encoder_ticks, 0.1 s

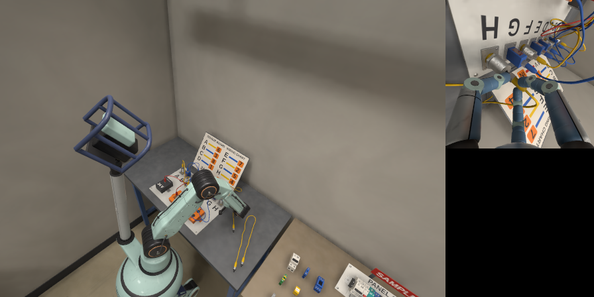R joints 25 28 113 71 67 -145, 464 8 91, 29 79 -54, 21 50 84, 18, tips 0 -27 146, 7 1 144, -16 4 147. Torso joints 262. Base. Camera -209 -497 1191, 60 48 -64, 67 -74 7
2329,2363,3336,2854,2814,400,18,0,-27,146,7,1,144,-16,4,147,262,0,0,2048

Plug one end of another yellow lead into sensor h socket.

2327,2367,3336,2857,2811,396,2,0,-27,146,-8,1,136,-2,2,141,262,0,0,2048
